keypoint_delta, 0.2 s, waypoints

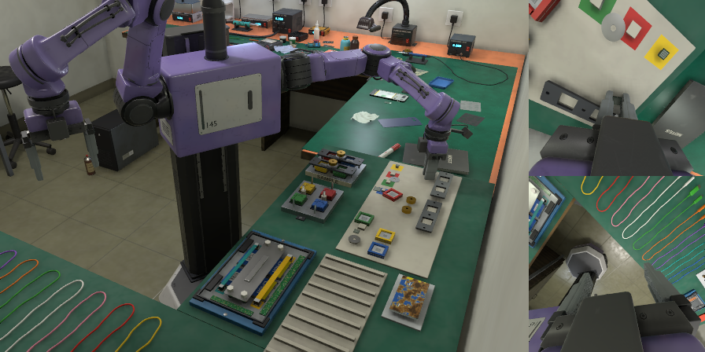R -395 473 803, 0 100 0, -88 0 -47, 94. L 485 745 1202, 0 100 0, 10 0 100, 16. Base. Camera 1563, 0 53 85, 100 1 0

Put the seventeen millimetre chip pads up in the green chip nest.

R500500500 L430470480493500495507500505 B500500500
